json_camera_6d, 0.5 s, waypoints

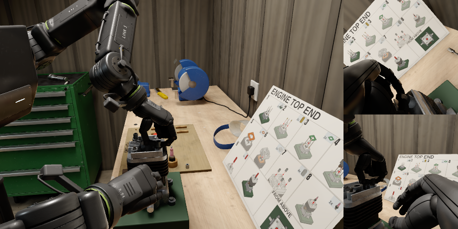R -63 130 475, -2 31 95, 85 -49 18, 11, tips 13 27 105, 18 51 105, 3 51 105, -10 52 102, -23 53 92. L -28 76 585, 2 93 36, -100 5 -6, 1, tips 14 -27 90, 17 -46 92, 6 -36 60, -8 -34 54, -18 -33 48. Base. Camera 462, -4 -94 -35
{"right": {"position": [-0.063, 0.130, 0.475], "rotation": [-0.520, -0.815, 0.255, 0.854, -0.489, 0.178], "gripper": 0.011, "thumb": [0.013, 0.027, 0.105], "index": [0.018, 0.051, 0.105], "middle": [0.003, 0.051, 0.105], "ring": [-0.010, 0.052, 0.102], "little": [-0.023, 0.053, 0.092]}, "left": {"position": [-0.028, 0.076, 0.585], "rotation": [0.076, 0.358, -0.931, -0.997, 0.049, -0.063], "gripper": 0.001, "thumb": [0.014, -0.027, 0.090], "index": [0.017, -0.046, 0.092], "middle": [0.006, -0.036, 0.060], "ring": [-0.008, -0.034, 0.054], "little": [-0.018, -0.033, 0.048]}, "base": [0.000, 0.000, 0.000]}

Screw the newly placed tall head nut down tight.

{"right": {"position": [-0.063, 0.130, 0.476], "rotation": [-0.520, -0.815, 0.257, 0.854, -0.488, 0.179], "gripper": 0.011, "thumb": [0.013, 0.027, 0.105], "index": [0.018, 0.051, 0.106], "middle": [0.003, 0.051, 0.105], "ring": [-0.010, 0.051, 0.102], "little": [-0.023, 0.054, 0.092]}, "left": {"position": [-0.027, 0.076, 0.583], "rotation": [-0.862, 0.205, -0.464, -0.506, -0.292, 0.811], "gripper": 0.000, "thumb": [0.015, -0.035, 0.087], "index": [0.017, -0.038, 0.088], "middle": [0.006, -0.036, 0.056], "ring": [-0.008, -0.034, 0.051], "little": [-0.017, -0.033, 0.045]}, "base": [0.000, 0.000, 0.000]}
